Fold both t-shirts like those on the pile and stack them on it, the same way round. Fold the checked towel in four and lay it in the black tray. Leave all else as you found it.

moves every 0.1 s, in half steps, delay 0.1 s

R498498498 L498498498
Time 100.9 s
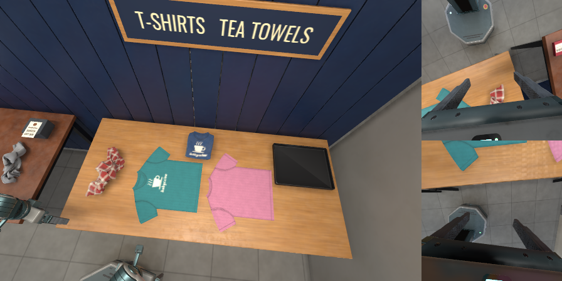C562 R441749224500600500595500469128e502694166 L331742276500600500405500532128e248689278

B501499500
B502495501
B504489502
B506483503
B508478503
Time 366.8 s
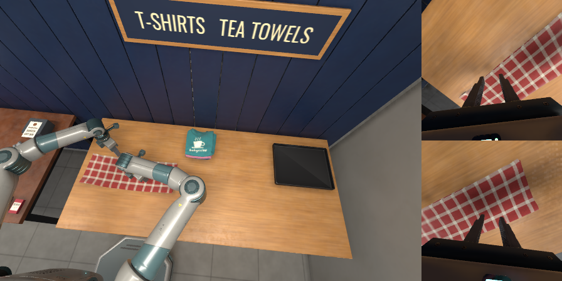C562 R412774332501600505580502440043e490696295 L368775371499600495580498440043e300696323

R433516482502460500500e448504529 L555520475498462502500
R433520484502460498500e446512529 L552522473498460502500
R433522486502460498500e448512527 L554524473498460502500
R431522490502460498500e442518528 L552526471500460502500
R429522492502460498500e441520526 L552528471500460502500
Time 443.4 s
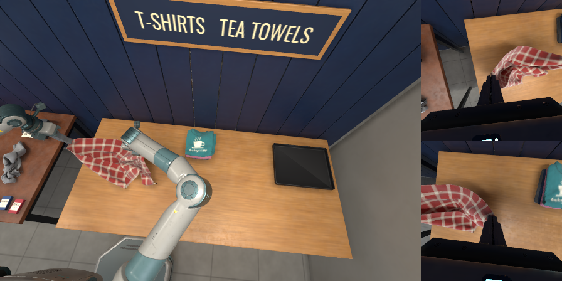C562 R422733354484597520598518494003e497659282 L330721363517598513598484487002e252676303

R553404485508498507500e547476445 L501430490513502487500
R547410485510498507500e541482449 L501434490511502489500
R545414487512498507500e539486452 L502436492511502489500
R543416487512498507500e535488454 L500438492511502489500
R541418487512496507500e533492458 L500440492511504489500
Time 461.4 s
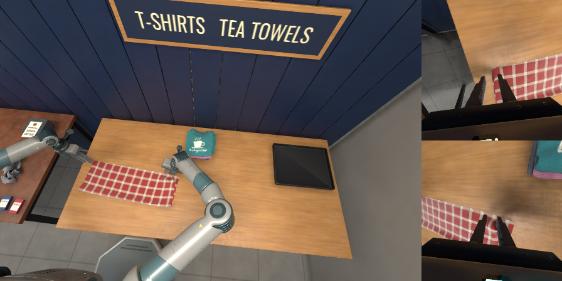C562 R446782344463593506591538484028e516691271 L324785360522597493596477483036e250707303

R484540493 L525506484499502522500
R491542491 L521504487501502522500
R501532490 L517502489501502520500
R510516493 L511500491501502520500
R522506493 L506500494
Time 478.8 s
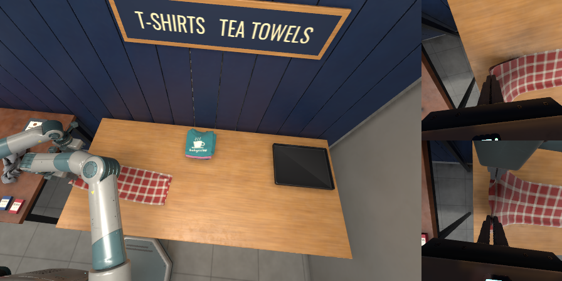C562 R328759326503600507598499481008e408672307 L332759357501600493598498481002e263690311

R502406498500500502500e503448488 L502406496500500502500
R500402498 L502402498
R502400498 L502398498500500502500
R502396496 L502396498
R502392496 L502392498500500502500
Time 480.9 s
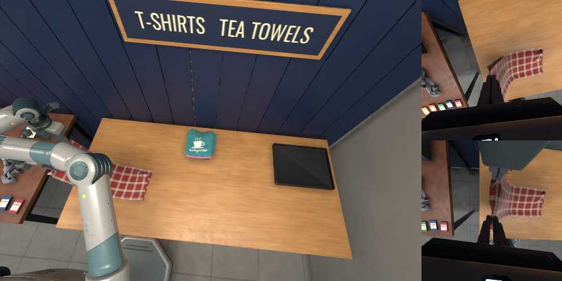C562 R328722326501600507598500481008e410652301 L333722356499600493598499481002e267671311

R516502497 L514502495500500502500
R528508494500498502500 L526508494500500504500
R542514491500498504500 L540514492
R551518489 L550518491500500504500
R557522488500500506500 L557522488502500504500
R561526488 L561526488502500506500
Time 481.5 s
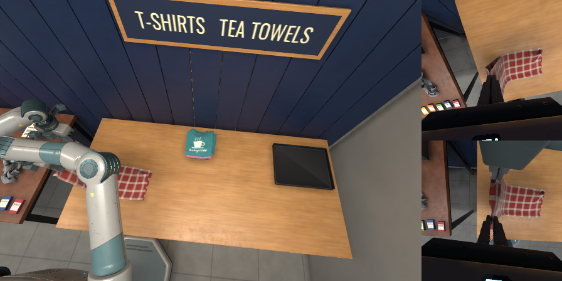C562 R334724325499600507598502482008e416653302 L339724355497600493598501481002e271671313

R565530488502500506500e577512511 L565530486502498506500
R571534486500498506500e581512509 L569534486502498506500
R575538485500498506500 L573538486500498506500
R579542485500498506500 L579540485500500506500
R581544483500498506500 L581544485500500506500
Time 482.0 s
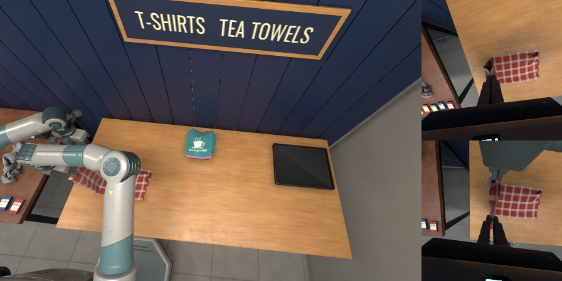C562 R349732323495600508598507482008e436655304 L354732353493600494598506482002e284674318

R583548485500500508500 L581548485502498508500
R583552483500500508500 L581554485502498508500
R583556483500500508500 L583556485502498508500e585520517
R583558483502498508500 L583558485502500506500
R583562483500498506500e595540488 L583560485502500508500
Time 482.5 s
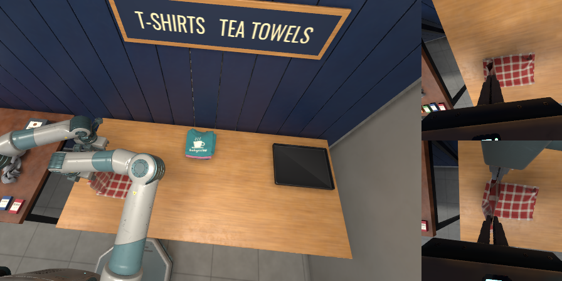C562 R365743320489599509598512483008e456662304 L370743350487599495598512483002e300677322

R583564485500498506500 L581564485502498508500
R581566485500498506500 L579566485502498508500
R579568485500498508500 L577568485502498506500
R575568485500498508500 L573568486502498506500
R571570486500498508500 L571570486504498506500
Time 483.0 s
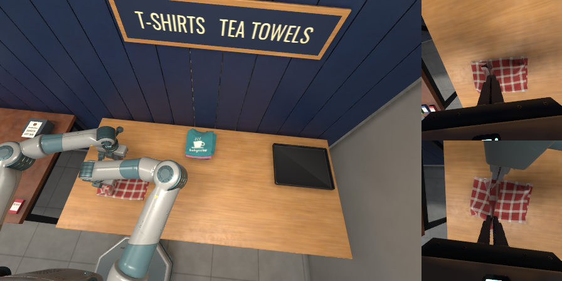C562 R382757318484598509597518485008e475671300 L386757348482598495597517484002e318684323

R567568486 L569568486504498508500
R565568486502500506500 L565568488502500508500
R561566486502500506500e570548468 L561566488502500508500
R559566486502500506500 L555566489502500506500
R553564489500498506500 L551564489502500506500
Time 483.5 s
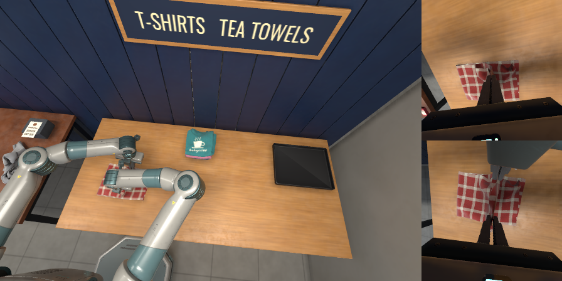C562 R394769316479597510596522485008e487680295 L399770346477597496596522485002e332691322

R549560489500498506500 L548560491502498504500
R544556491 L546556491502498504500
R540550492500500504500 L540552492
R536546492500500504500 L536546492502500504500
R532540492 L530540494502500504500
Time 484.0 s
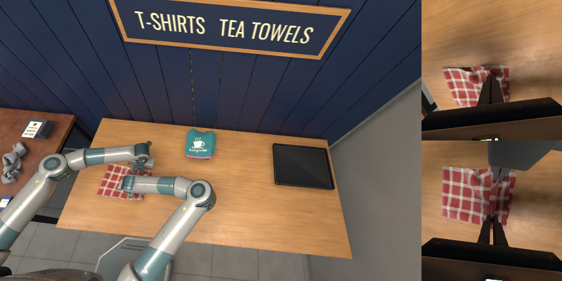C562 R405782314475596510596526486008e499691288 L409783344474596496596526487002e348701318

R526534492502500504500 L526532494
R518524495 L516522495502500502500
hold
R500502498
hold
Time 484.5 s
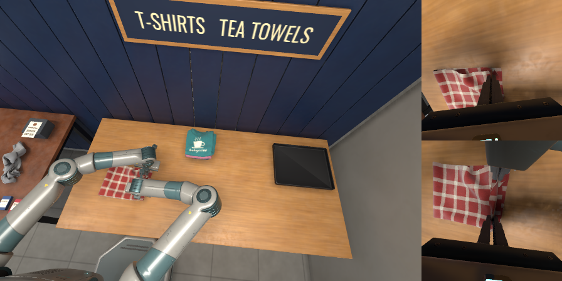C562 R408787314473596511595528486008e503695285 L413787344472596497595527487002e354704315

hold
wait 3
R494498498 L494498500
hold
hold
hold
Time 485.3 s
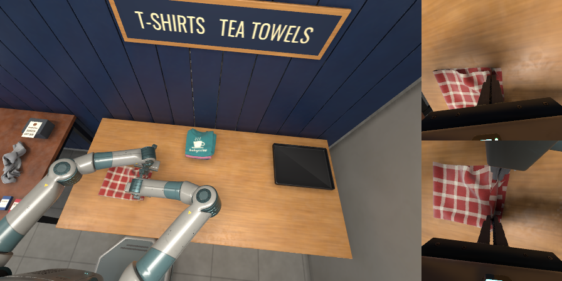C562 R408787314473596511595528486008e503695285 L412787344472596497595527487002e353704315

hold
R498498498
R498498498500498500505 L496498498500500500510
L496498498500500500508
R498498498500500500496
L498498498500500500497
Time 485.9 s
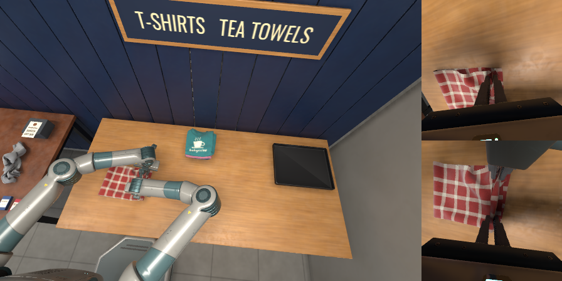C562 R408787314473596511595528487013e503695285 L412787344472596497595527487010e353704315

hold
L500498498500500500504
R498498498500500500509 L498498498500500500513
hold
R500498498500500500510 L498496498500500500510
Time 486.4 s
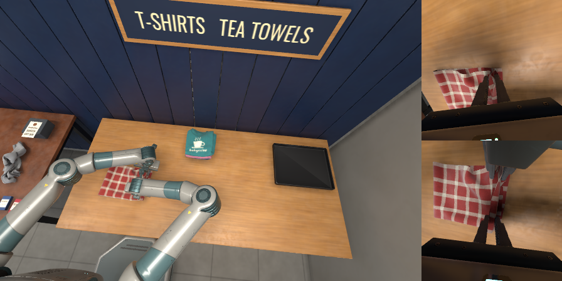C562 R408787314473596511595528486018e503695285 L412787344472596497595528487019e354704315

L500496498
R502496498 L502496498
R504496498500500496500 L504496498500500496500
R508496498500500492500 L508496498500500492500
R514496497499500488500e487484511 L514496497499500488500
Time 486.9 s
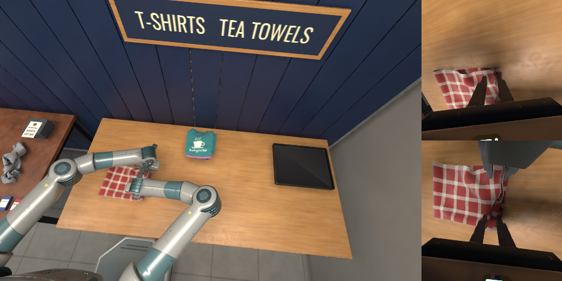C562 R409787314474596511595527486028e503695285 L413787344472596497595527487029e354704315

R520496497499500486500e491480509 L520496497499500486500
R530496496499500486500e492480504 L530496494499500486500
R536496496499500486500 L536496496499500486500
R544498495499500486500 L544496495499500486500
R546496495499500486500 L546496495499500486500
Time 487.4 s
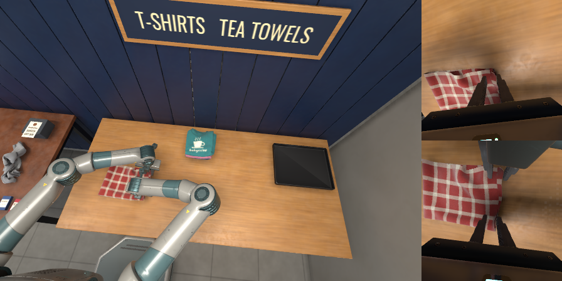C562 R415787313484598510597518486028e502690285 L419787344482598496598517486029e353704315

R536496496499500488500 L536498494499500488500
L520498497
hold
hold
hold
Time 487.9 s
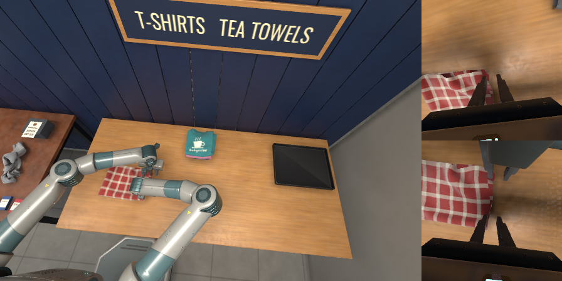C562 R420786313488599510598513486028e503689284 L424787343487599495598512486029e355705315

hold
R500482496 L498482498
R502466494500500500503 L498466502
R501454490 L498454504
R499454488 L496452504500500500505
R497460486496506500500 L486456505500504496500
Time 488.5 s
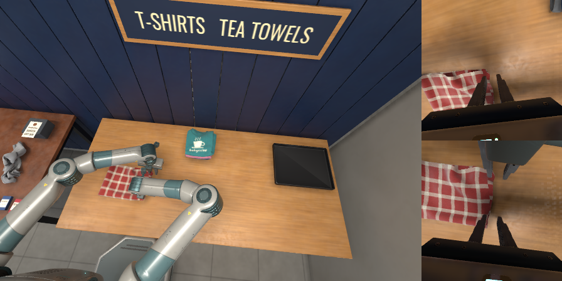C562 R420782312489599510598513486031e504686283 L424782344487599496598512486030e354701315

R497464486494512500506 L472460506498510492503
R495466484490516501500 L450462509497514490500
R493468482490518501503e496478500 L430462510497514488504
R493472482490520501500 L411464511497514488500
R493474482490520499504 L399468512495514488503
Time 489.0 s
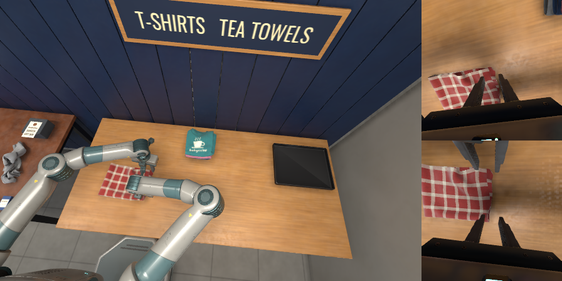C562 R420775310489599506596512477040e504681282 L417774346492600495598507479041e339697320

R495480484490520499500 L394472510495514488500
R495484488490522501500 L394478510495516488500
R496490492492528500500 L396484506499524490500
R494494494494536500500 L396488500501534490500
R492496496496540500500 L391490493506542492500
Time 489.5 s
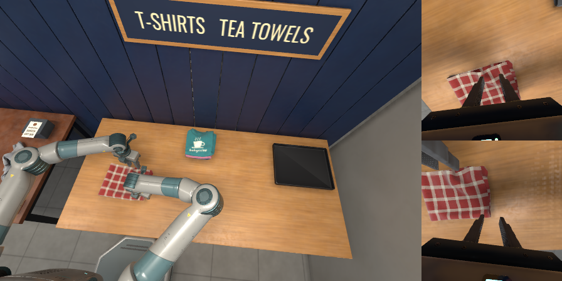C562 R419772307489599501591510461044e504680283 L396770348500600494594498467044e313695324

R490496497496544500500 L387492485505546490500
R488496497496544500500 L388494479505546490500
R486496497494544500500e487496511 L394496472505546490500
R486498499494544500500 L408496468506546492500
R486498499496544500500 L424496467507546492500
